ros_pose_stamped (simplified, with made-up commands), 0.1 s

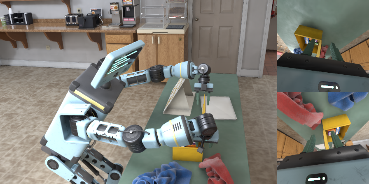R 684 -259 184, 0 54 -84, -100 2 2, 50. L 695 187 183, -3 -45 -89, 100 -1 -2, 50. Base. Camera 608 -1392 952, -18 90 -40, 98 17 -5
right_pose: {position: {x: 0.6837, y: -0.2587, z: 0.1841}, orientation: {x: -0.671, y: 0.687, z: 0.201, w: 0.195}}
right_gripper: {position: 0.0499}
left_pose: {position: {x: 0.6951, y: 0.1866, z: 0.1833}, orientation: {x: 0.691, y: 0.685, z: -0.172, w: 0.155}}
left_gripper: {position: 0.0498}
base: {forward: 0.0000, left: 0.0000, turn_left: 0.000}

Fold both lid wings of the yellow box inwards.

right_pose: {position: {x: 0.6837, y: -0.2537, z: 0.1826}, orientation: {x: -0.669, y: 0.688, z: 0.201, w: 0.195}}
right_gripper: {position: 0.0459}
left_pose: {position: {x: 0.6946, y: 0.1823, z: 0.1817}, orientation: {x: 0.688, y: 0.685, z: -0.176, w: 0.159}}
left_gripper: {position: 0.0458}
